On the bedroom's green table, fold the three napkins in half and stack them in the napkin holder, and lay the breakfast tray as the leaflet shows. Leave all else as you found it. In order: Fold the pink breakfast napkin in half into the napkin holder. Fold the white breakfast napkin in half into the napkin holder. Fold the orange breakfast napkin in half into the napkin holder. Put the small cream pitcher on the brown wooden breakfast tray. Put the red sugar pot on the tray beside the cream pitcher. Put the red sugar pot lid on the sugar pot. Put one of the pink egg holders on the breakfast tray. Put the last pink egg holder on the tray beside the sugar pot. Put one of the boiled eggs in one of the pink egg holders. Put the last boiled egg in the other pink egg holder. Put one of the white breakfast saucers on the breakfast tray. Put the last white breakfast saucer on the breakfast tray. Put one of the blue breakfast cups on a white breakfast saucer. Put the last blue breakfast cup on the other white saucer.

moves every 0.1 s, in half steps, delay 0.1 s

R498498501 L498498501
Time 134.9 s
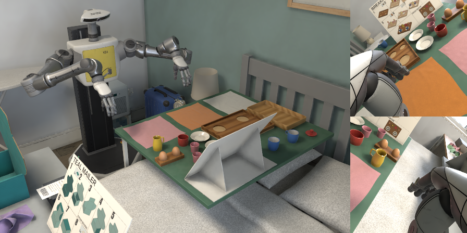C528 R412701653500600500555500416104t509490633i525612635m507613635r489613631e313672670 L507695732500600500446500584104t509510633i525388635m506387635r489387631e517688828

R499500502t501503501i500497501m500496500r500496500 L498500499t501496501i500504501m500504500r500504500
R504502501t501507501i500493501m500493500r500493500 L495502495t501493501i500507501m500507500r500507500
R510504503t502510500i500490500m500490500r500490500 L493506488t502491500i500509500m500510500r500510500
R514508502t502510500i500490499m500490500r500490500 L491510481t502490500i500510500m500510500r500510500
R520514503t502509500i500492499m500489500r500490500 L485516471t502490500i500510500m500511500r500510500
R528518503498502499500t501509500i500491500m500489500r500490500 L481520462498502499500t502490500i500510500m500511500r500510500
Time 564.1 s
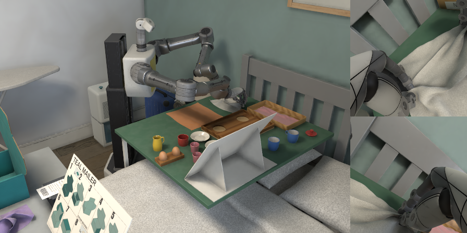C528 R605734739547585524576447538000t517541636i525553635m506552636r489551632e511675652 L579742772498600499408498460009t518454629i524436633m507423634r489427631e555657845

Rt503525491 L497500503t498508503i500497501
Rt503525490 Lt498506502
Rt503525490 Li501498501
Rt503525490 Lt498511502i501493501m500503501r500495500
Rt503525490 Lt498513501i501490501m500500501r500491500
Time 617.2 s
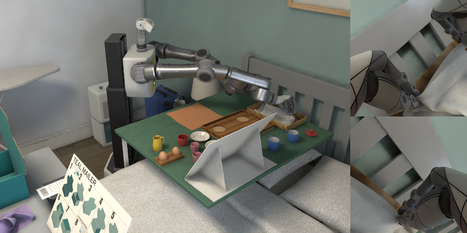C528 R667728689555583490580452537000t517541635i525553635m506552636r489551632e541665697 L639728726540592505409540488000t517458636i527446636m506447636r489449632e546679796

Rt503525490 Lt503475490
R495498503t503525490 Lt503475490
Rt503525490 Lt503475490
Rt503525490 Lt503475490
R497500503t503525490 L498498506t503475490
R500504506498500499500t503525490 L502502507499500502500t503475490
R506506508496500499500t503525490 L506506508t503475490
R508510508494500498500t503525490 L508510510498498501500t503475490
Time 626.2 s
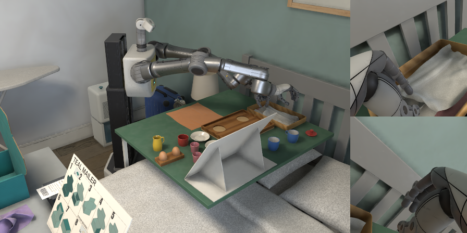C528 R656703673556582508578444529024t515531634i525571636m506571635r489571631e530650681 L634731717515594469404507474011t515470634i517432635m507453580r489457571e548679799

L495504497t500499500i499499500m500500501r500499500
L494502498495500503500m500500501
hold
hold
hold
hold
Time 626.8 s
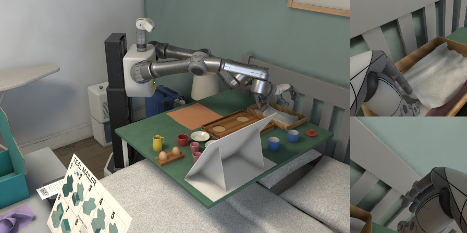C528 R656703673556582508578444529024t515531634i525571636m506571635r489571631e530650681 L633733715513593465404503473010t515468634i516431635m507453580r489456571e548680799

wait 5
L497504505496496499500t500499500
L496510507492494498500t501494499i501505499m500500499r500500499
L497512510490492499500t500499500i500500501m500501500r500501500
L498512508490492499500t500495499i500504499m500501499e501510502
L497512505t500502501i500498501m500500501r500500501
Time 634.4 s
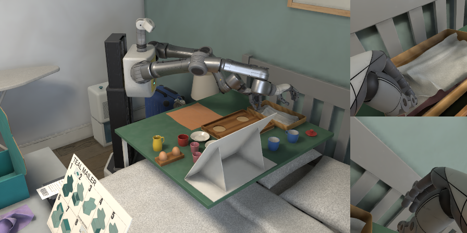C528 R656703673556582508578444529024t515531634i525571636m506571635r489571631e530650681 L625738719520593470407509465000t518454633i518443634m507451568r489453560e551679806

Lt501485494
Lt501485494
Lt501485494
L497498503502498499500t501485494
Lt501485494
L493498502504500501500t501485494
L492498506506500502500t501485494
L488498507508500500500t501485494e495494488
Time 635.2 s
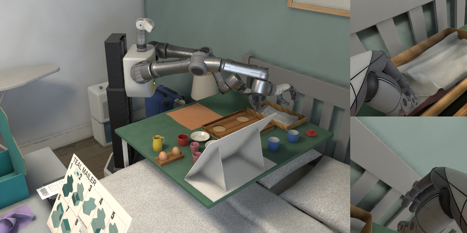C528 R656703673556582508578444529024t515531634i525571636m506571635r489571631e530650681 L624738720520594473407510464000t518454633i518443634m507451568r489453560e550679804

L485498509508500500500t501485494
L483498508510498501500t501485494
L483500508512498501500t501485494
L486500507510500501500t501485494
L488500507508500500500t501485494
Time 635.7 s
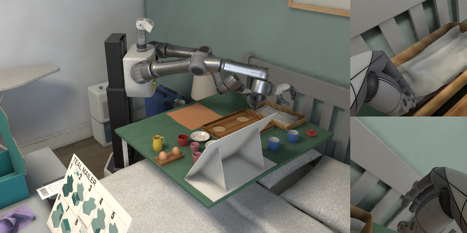C528 R656703673556582508578444529024t515531634i525571636m506571635r489571631e530650681 L621738721520596482407513465000t518454633i518443634m507451568r489453560e549677803

L490498506506500500500t501485494
L493498504t501485494
L495498503502500501500t501485494
Lt501485494
Lt501485494
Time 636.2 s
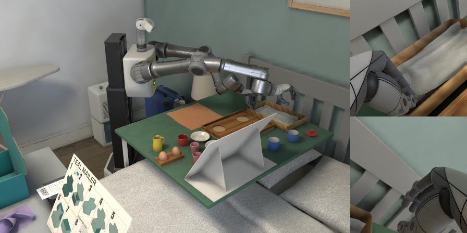C528 R656703673556582508578444529024t515531634i525571636m506571635r489571631e530650681 L620739722520597486407514465000t518454633i518443634m507451568r489453560e549676802

Lt501485494
Lt501485494
Lt501485494
Lt501485494
Lt501485494
Lt501485494
Lt501485494
Lt501486494
Lt500489496i502512495m500500502r500501502
L497496503t499499499i500503499m500501505r500501505
Lt498507501i499495501m500502510r500504508
Lt498509501i499494501m500501506r500501507
Lt498508501i499494501r500501506
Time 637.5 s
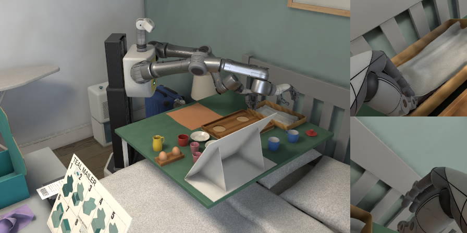C528 R656703673556582508578444529024t515531634i525571636m506571635r489571631e530650681 L620738722520597486407514465000t517459633i517439635m507453576r489456568e549676802

L498498501m500500502
Lt499507501i500497500m500501504r500501502
L496498501t499508501
Lm499500502
Lt499508501i500498500
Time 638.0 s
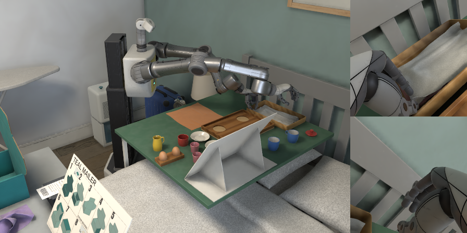C528 R656703673556582508578444529024t515531634i525571636m506571635r489571631e530650681 L620738722520597485407514465004t516464634i517435635m507454580r489457571e549676802

L497494503m500499500
L495488503t498508501i499498500
L495484505t499506501
L497482505
L497482505t500501500
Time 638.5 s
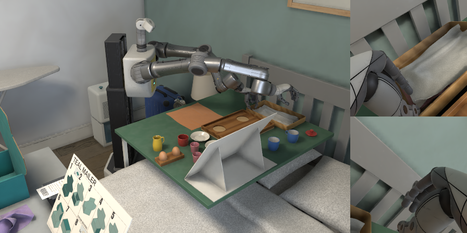C528 R656703673556582508578444529024t515531634i525571636m506571635r489571631e530650681 L619736722520597485407514465013t515472635i517433635m507453580r489457571e549675803

L497482505t501497500
L490476508501500498500t501495499
L483466510503502495500
L479460511503504495500e502468509
L478460513503504495500t500501500i500497500
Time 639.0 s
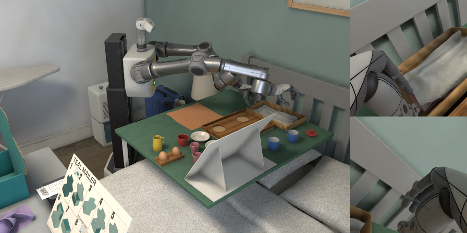C528 R656703673556582508578444529024t515531634i525571636m506571635r489571631e530650681 L617729724523596487407517467009t516468634i517433635m507453580r489457571e550669806

L476460512503502495500t499505500i500494500
L477460510503502495500t499508500i500491500
L477462510505504495500t498510500i499489500
L479462511505504495500t498510500i499489500
L469466517505504497500t498511500i500489500
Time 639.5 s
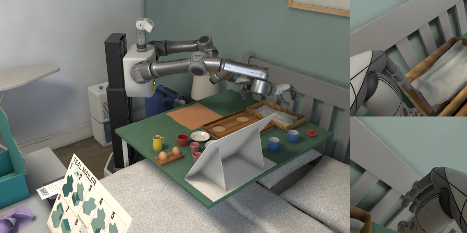C528 R656703673556582508578444529024t515531634i525571636m506571635r489571631e530650681 L611719726528596490407524471026t514478634i516420635m507453580r489457571e550661811

L457474522506506502500t498511500i500489500
L450478526508506502500t498510500i500490500e501472527
L447478528508506502500e498466522
L448478526508506502500
L448478524507508504500
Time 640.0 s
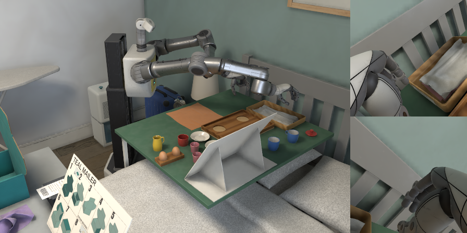C528 R656703673556582508578444529024t515531634i525571636m506571635r489571631e530650681 L599712733527596494406525477046t512492634i516406635m507453580r489457571e551652818

L448478526507508504500
L450478526508506502500
L466486518506504502500
L485494509
hold
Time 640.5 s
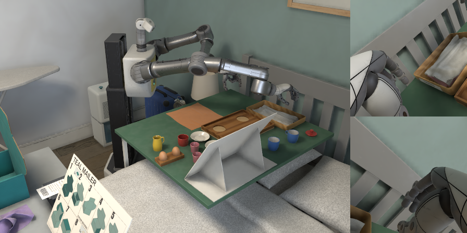C528 R656702673556582508578444529024t515531634i525571636m506571635r489571631e530650681 L589709737526597497405525483046t512492634i516406635m507453580r489457571e550647823

hold
L498498501
R495496503 Lt500501500i501498501m500500503
Lt499506500i503492501m499499518r500502510
Lt498513500i506486500m498479542r499493537
Lt498516499i506487499m499454547r498464556
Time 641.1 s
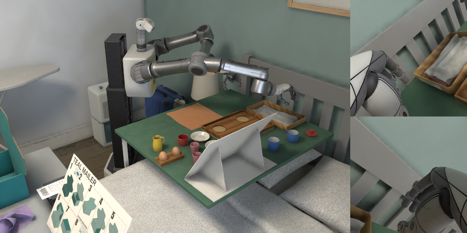C528 R656703673556582508578444529024t515531634i525571636m506571635r489571631e530650681 L589709737525597497405525483053t511496634i518400636m506453593r489459578e550647823

Lt498512499i506491499m501440533r500435546
Li503495499m502457512r500440520
Lm501478502
Lr500487498
Lm500497500
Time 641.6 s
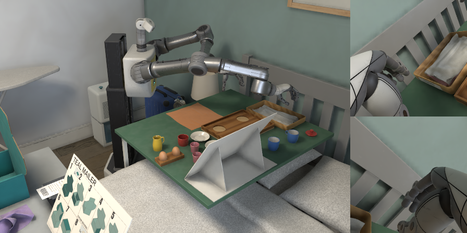C528 R656703673556582508578444529024t515531634i525571636m506571635r489571631e530650681 L589709737525597497405525483104t509510633i525388635m507389636r488390632e550647823

B494500500
B481500500
B465500500
B453500500
B445500500
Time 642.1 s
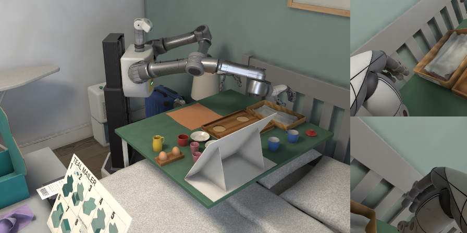C528 R647703674556582508578444529024t515531634i525571636m506571635r489571631e516649681 L579709738525597497404524483104t509510633i525388635m507387636r488387631e537647824

B443500500
B446500500
B455500500
B468500500
B484500500
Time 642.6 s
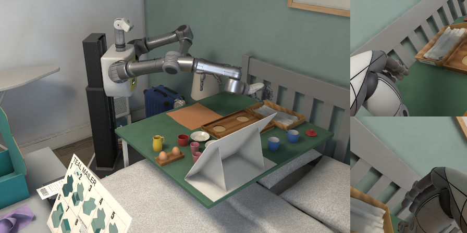C528 R618702676557582508577444529024t515531634i525571636m506571635r489571631e492650685 L551708741526597497405525483104t509510633i525388635m507387636r488387631e512647826

hold
hold
hold
hold
hold
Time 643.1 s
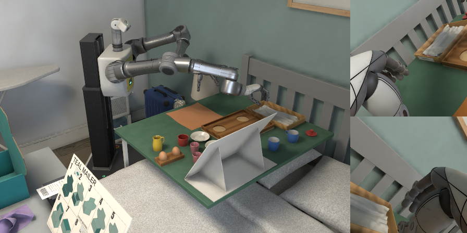C528 R618703677556582508578444529024t515531634i525571636m506571635r489571631e490650685 L550709741525597497404524483104t509510633i525388635m507387636r488387631e511647826

hold
hold
hold
hold
R488496505500502500500t500499500i500501500m500501500r500501500 L497498503500502500500t500497501i500502501m500501500r500501500
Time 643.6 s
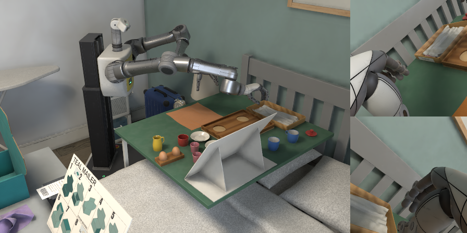C528 R617703677556582508578444529024t515531634i525571636m506571635r489571631e490650685 L550709741525597497404525483104t509510633i525388635m507387636r488387631e511647826

R481496508502504501500t499496500i500504500m500504500r500505500 L497498503500504500500t501493501i500507501m500504500r500505500
R469494508502508501500t499492500i500508500m500508500r500508500 L499498504502506501500t501491501i500510501m500507500r500508500
R456494511504510501500t498490500i500510500m500510500r500510500 L499500502503510503500t502490500i500511500m500510500r500510500
R438492515505514503500t498489500i500511500m500511500r500510500 L498500501503516503500t502490500i500510500m500510500r500510500
R427494520505518505500t498489500i500511500m500510500r500510500 L498500501503518503500t501491500i500508500m500511500r500510500
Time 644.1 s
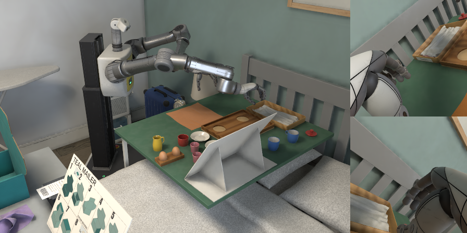C528 R610702678556582506580444522043t514522634i525580636m506581635r489581632e481640677 L550709741524597497403523490084t510499634i524400636m507397636r488397631e511647829

R420494522505518505500t498489500i500511500m500510500r500511500 L499500504503520503500t501497500i500503500m500505500r500506500
R420496522507518506500t499492500i500508500m500508500r500508500 L499500504503520503500t500498500i500502500m500505500r500504500
R421498518507520506500 L499502502503520505500t500496500m500501500
R421500518506520508500e447494459 L502502501503520505500t500501500i500499500
R421504518506522510500e452500463 L502502501503522503500t500499500i500500499m500501500
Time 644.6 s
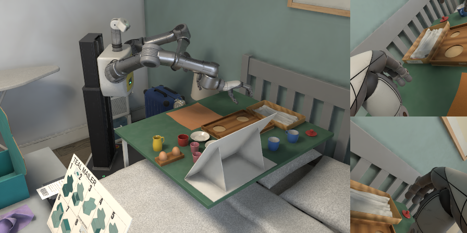C528 R589701683554584500584446504068t512509634i525593636m506593635r488594632e463634664 L550710741520598497402520509069t512491634i524406636m507405636r488405631e512648834

R421508517505524512500e459504468 L500504500503522503500t500491500i500505500m500504500
R421508517505524514500e466500479 L500506500501522504500t500499500i500501500m500501500
R424510515505526514500e474492489 L501506498501522504500t500502500
R424510513505528514500 L501504498501522504500
R424512513504528516500 L501504496501522504500
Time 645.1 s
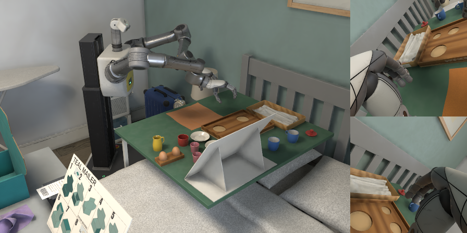C528 R568704686545589493587455481069t512509634i525594636m506594635r488594632e452633657 L550712740515599496406516530067t512490634i524407636m507407636r488406631e513649839

R424512513504526516500 L501504496501522504500
R425512511504528516500 L501506496501522504500e503506513
R425512511504528516500 L501506496501524504500
R424512513504528516500 L501506496501524504500
R426516514504528516500e503484511 L499508496501522504500
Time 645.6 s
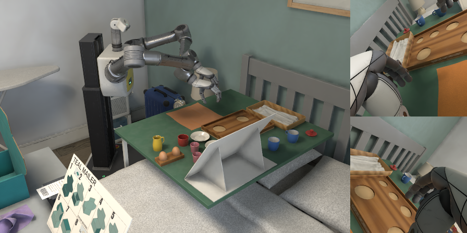C528 R547708688531594488585467458069t512509634i525594636m506594635r488594632e447631656 L551714738510599496414511549069t512491634i524407636m507407636r488406631e514651842

R428520514506528516500 L500510494501522504500
R431524519508528517500 L499516489501522504500
R434528522508526517500 L498520485503522505500
R438534523510526515500 L496524482503522503500
R441540526511526513500 L493526480503522503500
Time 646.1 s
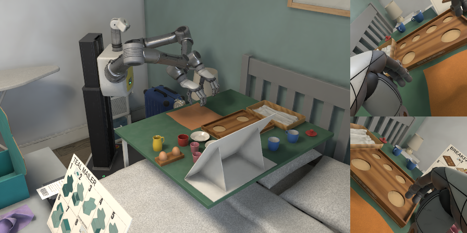C528 R527714693515598489575481437069t512509634i525594636m506594635r488594632e449629658 L551718735505600497426506566069t512491634i524407636m507407636r488406631e515654841

R441544528513526514500e531500516 L493528478503522505500
R443542527513524514500 L495528478503522505500
R452534525511520513500 L496524482503518503500
R462526519508516510500 L497516487501514502500e499508481
R474518514507512506500 L496510493502510501500
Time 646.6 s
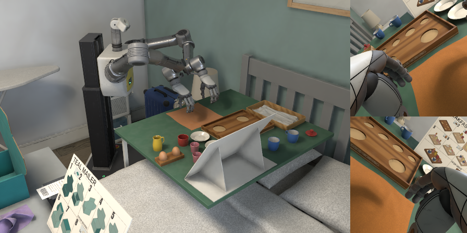C528 R513725699503600498561497421069t512509634i525594636m506594635r488594632e454630660 L550726729501600500439501579069t512491634i524407636m507407636r488406631e515658836

R485510510503508503500 L495506497500506500500
R492504506501504502500
hold
hold
hold
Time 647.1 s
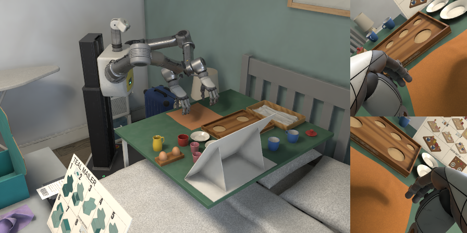C528 R510727701500600500557500418069t512509634i525594636m506594635r488594632e455630661 L549727728500600500442500582069t512491634i524407636m507407636r488406631e515658835

hold
hold
R501498502 L499498502
hold
hold
hold
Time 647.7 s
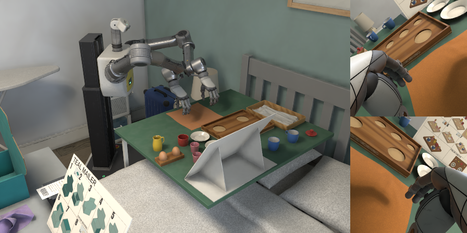C528 R510727701500600500557500418069t512509634i525594636m506594635r488594632e455631661 L549727728500600500442500582069t512491634i524407636m507407636r488406631e515658835

R498500501 L498500501
R498504499 L498504501
R498510499 L498510501
R498516499 L498516501502500501500
R498524501500498500500 L496524499
R496528499 L496530499
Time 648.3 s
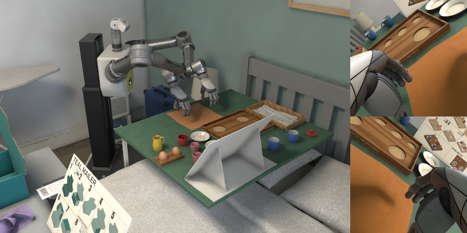C528 R510731700500600500558500418069t512509634i525594636m506594635r488594632e457632661 L549731728500600501442499582069t512491634i524407636m507407636r488406631e516661834

R496530499 L496532499
R496530499502500501500e519512505 L498532501500498500500
R496526499 L498526501
R498520499 L496520501
R498512501 L496512501
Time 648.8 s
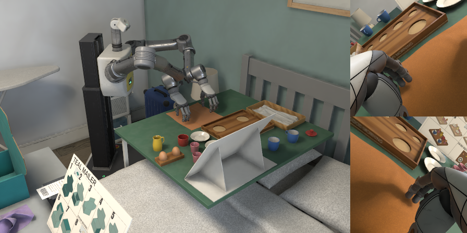C528 R510739699499600501558501419069t512509634i525594636m506594635r488594632e461635661 L549739727500600501442499581069t512491634i524407636m507407636r488406631e517666833

R498506501 L498506501
L498502501500500500500
hold
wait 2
R499500502 L499500502
R499506502499500502500 L499504502499500502500
